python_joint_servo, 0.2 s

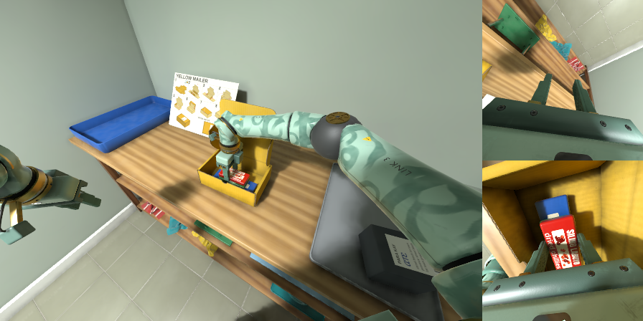R joints 98 9 -106 57 -109 89 -29, 606 -74 53, 0 0 -100, 77 -64 0, 54. L joints 112 72 -105 121 102 -85 73, 487 326 154, 33 -3 -94, 7 100 -1, 40. Torso joints 276. Base. Head -13 42. Camera 174 -18 517, 72 -16 -68, -22 -98 0
right.servo_j([1.709, 0.154, -1.857, 0.997, -1.896, 1.546, -0.500])
right.gripper.move(0.054)
left.servo_j([1.962, 1.253, -1.833, 2.118, 1.777, -1.480, 1.268])
left.gripper.move(0.040)
torso.move(0.276)
base.move(0.000, 0.000, 0.000)
head.move(-0.219, 0.742)

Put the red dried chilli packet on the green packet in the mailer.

right.servo_j([1.708, 0.154, -1.857, 0.996, -1.896, 1.546, -0.500])
right.gripper.move(0.051)
